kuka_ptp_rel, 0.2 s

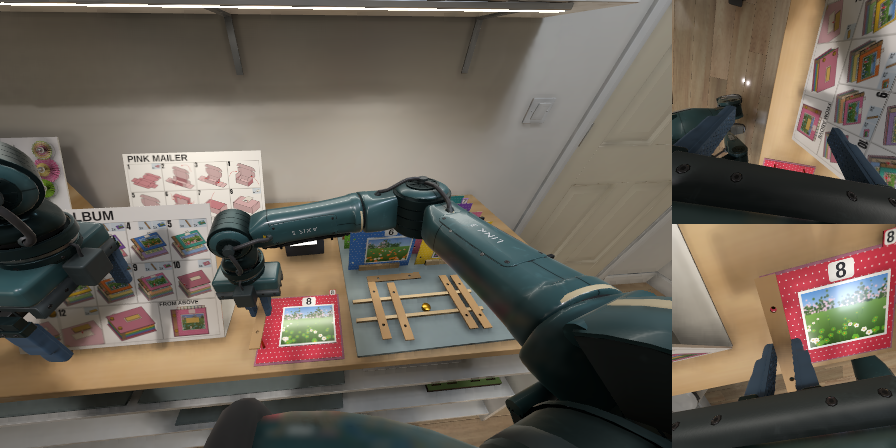R joints 83 10 -92 92 -97 87 -82, 416 29 83, 1 -1 -100, -27 -96 0, 19. L joints 132 47 -125 118 -74 83 135, 401 237 219, 6 16 -99, 96 -27 1, 108. Torso joints 371. Base. Camera 111 -29 513, 75 -27 -61, -34 -94 0

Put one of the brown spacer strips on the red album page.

R: PTP_REL {A1 -0.21, A2 -0.05, A3 -0.19, A4 -0.12, A5 -0.21, A6 -0.22, A7 -0.03}
R: GRIP(0.0)
